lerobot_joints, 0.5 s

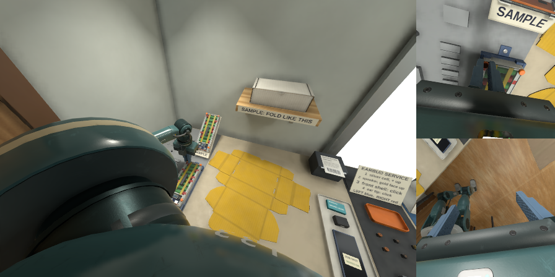R joints 30 106 -6 123 -64 102 -149, 284 -395 400, 0 0 -100, 0 -100 0, 110. L joints -12 55 7 99 -125 89 29, 333 482 49, 0 0 -100, 43 -90 0, 10. Torso joints 478. Base. Head 47 41. Camera 87 61 612, 51 55 -66, 73 -68 0
{"right_j1.pos": 30.5, "right_j2.pos": 106.4, "right_j3.pos": -6.3, "right_j4.pos": 122.9, "right_j5.pos": -63.9, "right_j6.pos": 102.4, "right_j7.pos": -149.5, "right_grip.pos": 100, "left_j1.pos": -12.0, "left_j2.pos": 54.9, "left_j3.pos": 6.7, "left_j4.pos": 99.1, "left_j5.pos": -125.1, "left_j6.pos": 88.6, "left_j7.pos": 29.1, "left_grip.pos": 9, "t1.pos": 478.3, "forward.pos": 0.0, "left.pos": 0.0, "turn_left.pos": 0.0, "pan.pos": 46.9, "tilt.pos": 41.3}

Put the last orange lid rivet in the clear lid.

{"right_j1.pos": 30.6, "right_j2.pos": 106.4, "right_j3.pos": -6.4, "right_j4.pos": 122.9, "right_j5.pos": -63.9, "right_j6.pos": 102.4, "right_j7.pos": -149.5, "right_grip.pos": 100, "left_j1.pos": -12.1, "left_j2.pos": 54.9, "left_j3.pos": 6.7, "left_j4.pos": 99.2, "left_j5.pos": -125.3, "left_j6.pos": 88.5, "left_j7.pos": 29.2, "left_grip.pos": 23, "t1.pos": 478.2, "forward.pos": 0.0, "left.pos": -0.2, "turn_left.pos": 0.0, "pan.pos": 46.9, "tilt.pos": 41.3}
